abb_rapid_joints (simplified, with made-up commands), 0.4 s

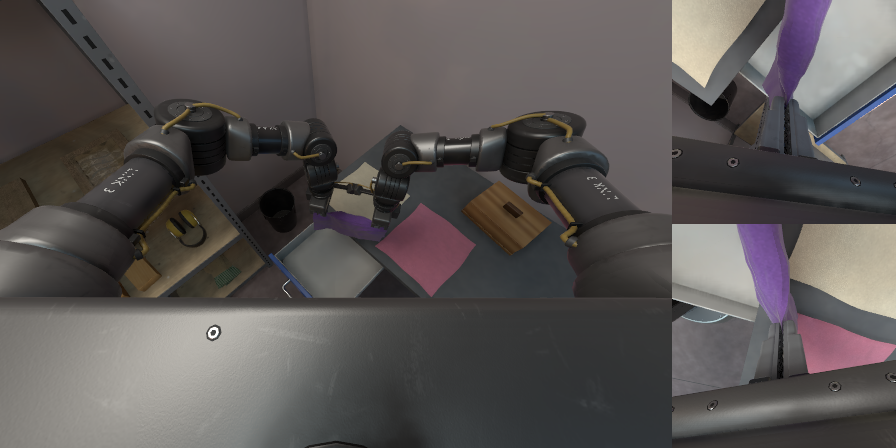R joints 72 18 -105 94 -71 -18 89, 459 -132 945, 0 0 -100, 97 -24 0, 2. L joints 74 2 -107 74 -69 -10 58, 501 40 945, 0 0 -100, -97 24 0, 3. Torso joints 943. Base. Head 0 63. Camera 113 0 1619, 45 0 -89, 0 -100 0
T_ROB_R: MoveAbsJ [72.4,18.1,-104.7,94.1,-70.9,-18.2,89.0], v10, fine, tool0;
T_ROB_R: g_MoveTo 2.3;
T_ROB_L: MoveAbsJ [74.5,2.2,-107.2,74.2,-68.7,-10.4,58.3], v10, fine, tool0;
T_ROB_L: g_MoveTo 2.9;
Set_torso [943.2];
Set_base [0.0,0.0,0.0];
Set_head [0.0,63.0];

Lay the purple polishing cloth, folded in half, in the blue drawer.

T_ROB_R: MoveAbsJ [72.2,15.9,-107.2,99.7,-70.9,-20.6,111.1], v100, fine, tool0;
T_ROB_R: g_MoveTo 0.0;
T_ROB_L: MoveAbsJ [75.9,1.4,-110.3,72.7,-66.3,-7.6,43.7], v40, fine, tool0;
T_ROB_L: g_MoveTo 5.8;
Set_torso [944.5];
